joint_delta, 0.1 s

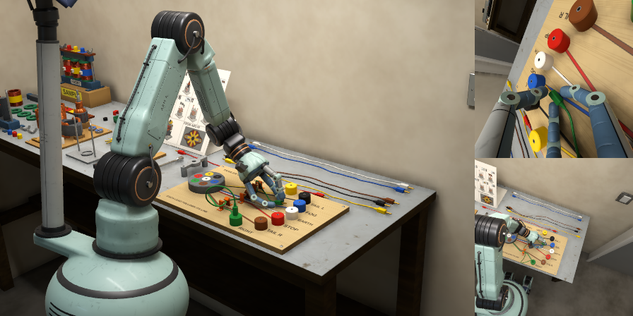R joints -2 22 127 -66 56 -25, 338 -178 35, -8 -76 -65, 9 64 -76, 23, tips 0 -20 146, 17 10 146, -17 10 147. Torso joints 241. Base. Camera -943 -977 782, 75 54 -38, 57 -82 -5

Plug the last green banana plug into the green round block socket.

R499504499499500503491t500504501i496498501m505497500 B500500500
